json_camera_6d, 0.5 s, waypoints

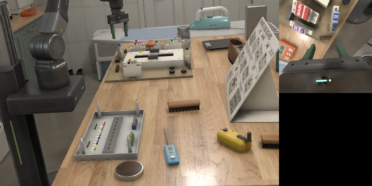R -109 -323 2072, 10 92 38, -89 25 -39, 66. Base. Camera 1460, -10 -92 -38
{"arm": {"position": [-0.109, -0.323, 2.072], "rotation": [0.452, 0.298, -0.841, -0.887, 0.251, -0.388], "gripper": 0.066}, "base": [0.000, 0.000, 0.000]}

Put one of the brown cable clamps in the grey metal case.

{"arm": {"position": [-0.109, -0.319, 2.082], "rotation": [0.456, 0.302, -0.837, -0.885, 0.252, -0.391], "gripper": 0.066}, "base": [0.000, 0.000, 0.000]}
